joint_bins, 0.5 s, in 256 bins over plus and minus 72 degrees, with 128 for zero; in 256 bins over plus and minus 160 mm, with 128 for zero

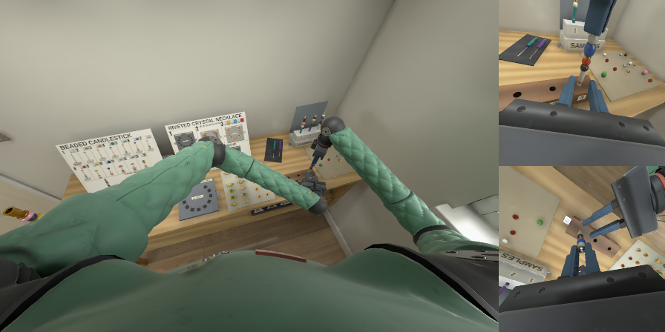R joints 14 44 -22 116 50 -107 158, 613 -356 172, -4 2 -100, -85 53 5, 13. L joints 60 -9 -120 89 -11 -91 -66, 581 -350 86, 92 -20 -33, -22 -98 0, 25. Torso joints 900. Base. Camera 134 -10 847, 56 -2 -83, -4 -100 0

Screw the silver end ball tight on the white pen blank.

129 128 128 127 130 127 128 0 128 128 128 128 128 128 128 59 128 128 128 128
